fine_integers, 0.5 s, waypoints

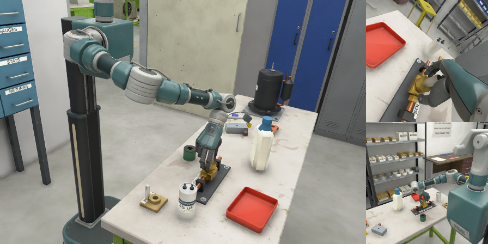R 592 -117 921, 0 0 -100, -5 -100 0, 53, tips 15 13 124, 23 81 125, 6 80 125, -10 41 66, -21 39 60. Base. Camera 854 -996 1525, -36 82 -44, 90 43 7
59171,-11712,92076,-31391,821,0,5260,1477,1284,12407,2331,8053,12522,643,8035,12510,-985,4072,6565,-2148,3878,5990,0,0,0

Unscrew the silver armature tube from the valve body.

59306,-11720,92264,-31387,-567,22,4112,1480,2053,12410,2334,7438,12481,642,7419,12469,-988,4081,6545,-2127,3873,5992,7,-3,3
